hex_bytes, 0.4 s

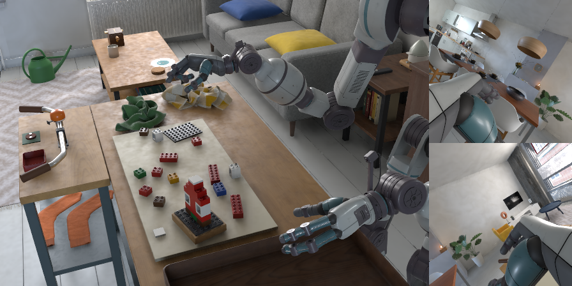R -143 692 1527, -61 35 -71, -79 -20 57, 35, tips 22 20 153, 21 96 155, 8 54 93. L 146 745 867, -90 39 21, 31 21 93, 119, tips 21 13 152, 30 -130 154, 6 -130 154. Base. Camera 1030, -2 52 86, 100 4 0

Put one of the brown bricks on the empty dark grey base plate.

800800800800800800B418008008008008008008008008008008008008008008000008008008008008008008008008008FE948854
